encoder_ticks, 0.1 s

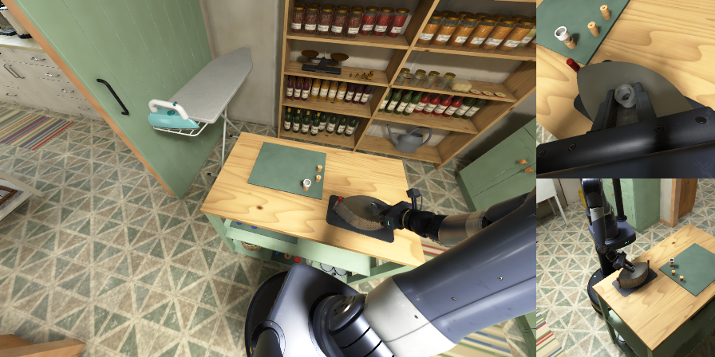R joints 23 39 111 74 49 40, 475 -4 907, 42 60 -68, 82 -57 1, 25. Torso joints 508. Base. Camera 4 190 1524, 51 29 -81, 49 -87 0
2315,2495,3307,2886,2602,2504,25,508,0,0,2048

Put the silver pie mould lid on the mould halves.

2319,2498,3303,2881,2606,2509,0,508,0,0,2048
